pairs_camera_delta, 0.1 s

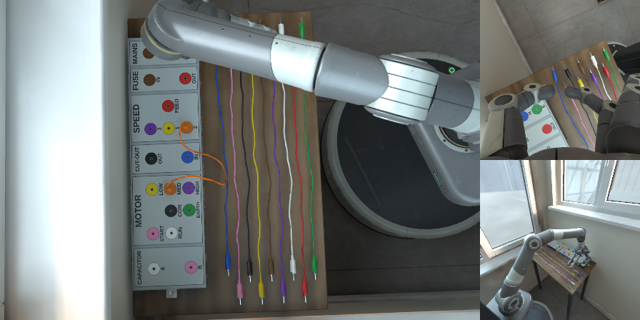R -47 -289 1302, 25 -24 94, 89 43 -13, 16, tips 0 -21 158, 30 123 159, 0 18 160, -30 123 159. Base. Camera 1373, -1 -12 -99

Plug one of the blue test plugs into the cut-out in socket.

position x=+5 y=-13 z=+39 rotation rx=+6.6 ry=+4.8 rz=-2.6 grip=-1 thumb thumb_x=+0 thumb_y=+0 thumb_z=+0 index index_x=+0 index_y=+3 index_z=-3 middle middle_x=+0 middle_y=+0 middle_z=+0 ring ring_x=+0 ring_y=+3 ring_z=-3 | base forward=+0 left=+0 turn_left=+0.0
